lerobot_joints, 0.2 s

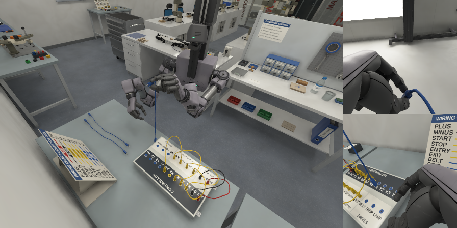R joints 41 8 114 48 -109 47, 560 -152 231, -14 69 -71, 99 7 -13, 16, tips 15 25 124, 22 68 126, 5 44 74, -11 40 66, -27 38 59. L joints 66 -15 87 50 -29 -22, 703 16 610, 70 -71 11, -4 -19 -98, 1, tips 14 -34 124, 21 -56 125, 5 -44 67, -12 -42 59, -27 -39 54. Torso joints 338. Base. Camera 1150 279 936, -68 -27 -68, -42 90 6
{"right_j1.pos": 40.7, "right_j2.pos": 8.1, "right_j3.pos": 113.9, "right_j4.pos": 48.4, "right_j5.pos": -109.5, "right_j6.pos": 46.5, "right_grip.pos": 17, "right_thumb_x.pos": 14.8, "right_thumb_y.pos": 24.7, "right_thumb_z.pos": 124.3, "right_index_x.pos": 22.3, "right_index_y.pos": 68.0, "right_index_z.pos": 125.7, "right_middle_x.pos": 5.0, "right_middle_y.pos": 43.5, "right_middle_z.pos": 74.4, "right_ring_x.pos": -11.3, "right_ring_y.pos": 39.9, "right_ring_z.pos": 66.1, "right_little_x.pos": -27.0, "right_little_y.pos": 37.5, "right_little_z.pos": 59.4, "left_j1.pos": 65.5, "left_j2.pos": -15.4, "left_j3.pos": 86.7, "left_j4.pos": 49.9, "left_j5.pos": -29.0, "left_j6.pos": -21.9, "left_grip.pos": 1, "left_thumb_x.pos": 13.9, "left_thumb_y.pos": -33.7, "left_thumb_z.pos": 124.5, "left_index_x.pos": 21.2, "left_index_y.pos": -55.7, "left_index_z.pos": 125.4, "left_middle_x.pos": 5.0, "left_middle_y.pos": -44.1, "left_middle_z.pos": 66.7, "left_ring_x.pos": -11.6, "left_ring_y.pos": -42.0, "left_ring_z.pos": 58.6, "left_little_x.pos": -27.4, "left_little_y.pos": -38.7, "left_little_z.pos": 54.0, "t1.pos": 338.4, "forward.pos": 0.0, "left.pos": 0.0, "turn_left.pos": 0.0}

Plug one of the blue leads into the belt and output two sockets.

{"right_j1.pos": 40.7, "right_j2.pos": 8.1, "right_j3.pos": 113.9, "right_j4.pos": 48.4, "right_j5.pos": -109.5, "right_j6.pos": 46.5, "right_grip.pos": 17, "right_thumb_x.pos": 14.9, "right_thumb_y.pos": 24.7, "right_thumb_z.pos": 124.3, "right_index_x.pos": 21.8, "right_index_y.pos": 68.3, "right_index_z.pos": 125.7, "right_middle_x.pos": 5.0, "right_middle_y.pos": 43.5, "right_middle_z.pos": 74.5, "right_ring_x.pos": -11.3, "right_ring_y.pos": 39.9, "right_ring_z.pos": 66.2, "right_little_x.pos": -27.1, "right_little_y.pos": 37.5, "right_little_z.pos": 58.7, "left_j1.pos": 65.6, "left_j2.pos": -15.4, "left_j3.pos": 86.7, "left_j4.pos": 49.9, "left_j5.pos": -29.0, "left_j6.pos": -21.9, "left_grip.pos": 0, "left_thumb_x.pos": 15.8, "left_thumb_y.pos": -39.8, "left_thumb_z.pos": 122.8, "left_index_x.pos": 21.2, "left_index_y.pos": -50.8, "left_index_z.pos": 123.8, "left_middle_x.pos": 5.0, "left_middle_y.pos": -44.2, "left_middle_z.pos": 66.0, "left_ring_x.pos": -11.8, "left_ring_y.pos": -41.9, "left_ring_z.pos": 58.1, "left_little_x.pos": -27.6, "left_little_y.pos": -38.6, "left_little_z.pos": 54.1, "t1.pos": 338.4, "forward.pos": -0.1, "left.pos": -0.1, "turn_left.pos": 0.0}
